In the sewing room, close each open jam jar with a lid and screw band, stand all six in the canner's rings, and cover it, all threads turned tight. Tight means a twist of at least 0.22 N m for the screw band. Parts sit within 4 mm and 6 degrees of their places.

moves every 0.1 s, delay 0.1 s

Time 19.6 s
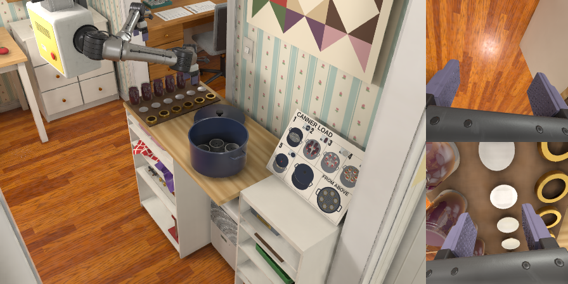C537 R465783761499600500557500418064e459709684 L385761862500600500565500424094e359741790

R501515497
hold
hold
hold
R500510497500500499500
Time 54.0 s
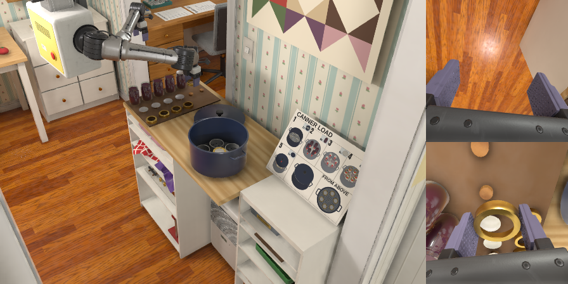C537 R467778756501600501570500429057e462703679 L385760862500600500565500424094e359741790

R470486542499473500500
R472493540500476500500
R477498531500482500500
R484499522500487500500
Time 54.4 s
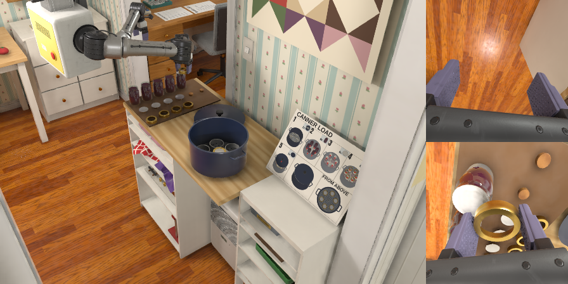C537 R454771774500600500592500461057e458701695 L385760862500600500565500424094e359741790

R492499511501493500500
hold
R500500500
hold
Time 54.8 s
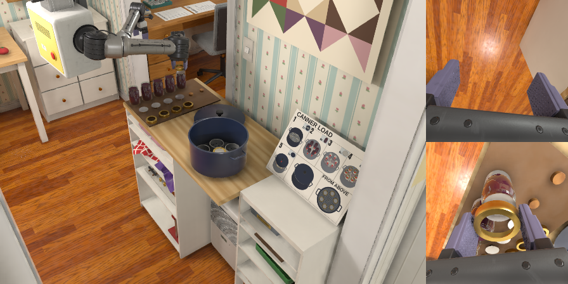C537 R450770780501600501596500473057e456701701 L385760862500600500565500424094e359741790

R500501500
R502507500499500500500
R503513500499500501500
R501515501
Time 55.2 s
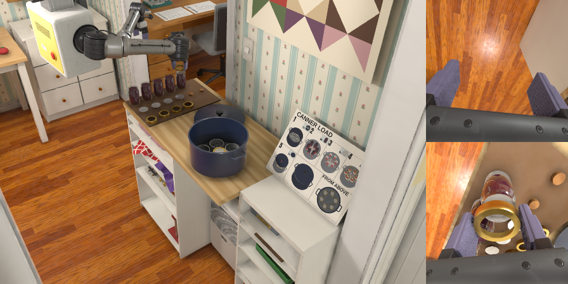C537 R450771780500600500596500473057e455702701 L385760862500600500565500424094e359741790

R500514500500500500500
R500512500
R500510500
R500506500
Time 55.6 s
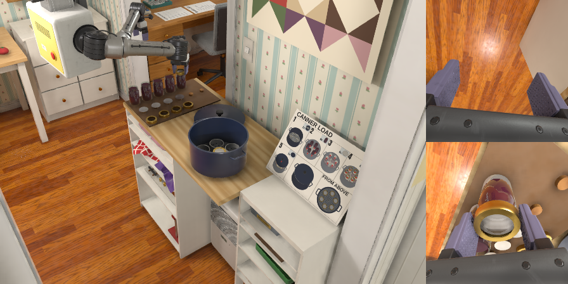C537 R450778780500600500596500473057e454705702 L385760862500600500565500424094e359741790

hold
hold
R500505499500524500500
R500506498500548500500
